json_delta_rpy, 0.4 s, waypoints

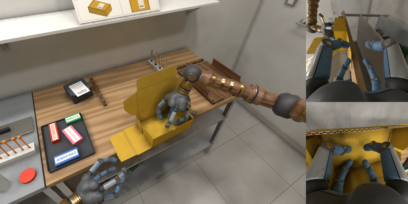R 719 -36 877, -1 34 -94, 70 68 24, 56, tips 0 -36 176, 41 0 179, 0 40 179, -36 1 177. L 613 296 839, 30 -92 -24, -73 -6 -68, 71, tips 0 47 178, 44 0 178, 0 -44 178, -44 0 178. Base. Camera 263 338 1607, 60 -36 -72, -49 -87 3

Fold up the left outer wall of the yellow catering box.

{"right": {"position": {"x": 0.5, "y": 2.3, "z": -7.6}, "rotation": {"roll": 0.8, "pitch": -0.5, "yaw": 0.0}, "grip": 0.32, "thumb": {"thumb_x": 0.0, "thumb_y": -4.8, "thumb_z": 2.5}, "index": {"index_x": -0.1, "index_y": 0.0, "index_z": 0.0}, "middle": {"middle_x": 0.0, "middle_y": 0.4, "middle_z": 0.1}, "ring": {"ring_x": -4.9, "ring_y": -1.1, "ring_z": 1.9}}, "left": {"position": {"x": 4.3, "y": -20.3, "z": -49.9}, "rotation": {"roll": -1.6, "pitch": -0.4, "yaw": 0.5}, "grip": 0.39, "thumb": {"thumb_x": 0.0, "thumb_y": 1.1, "thumb_z": 0.5}, "index": {"index_x": 3.6, "index_y": 0.0, "index_z": 1.0}, "middle": {"middle_x": 0.0, "middle_y": -3.8, "middle_z": 1.0}, "ring": {"ring_x": -3.6, "ring_y": 0.0, "ring_z": 1.1}}}
